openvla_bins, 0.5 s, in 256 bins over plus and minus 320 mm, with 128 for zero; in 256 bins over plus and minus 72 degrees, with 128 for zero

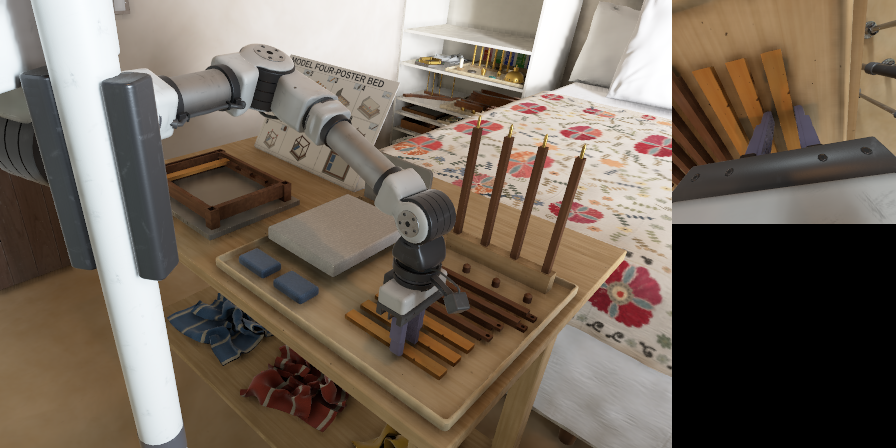R 109 185 796, -6 87 49, -69 32 -65, 30. Base. Camera 571, 5 -87 -49

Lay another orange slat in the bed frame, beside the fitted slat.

128 130 129 128 128 128 25 128 128 128
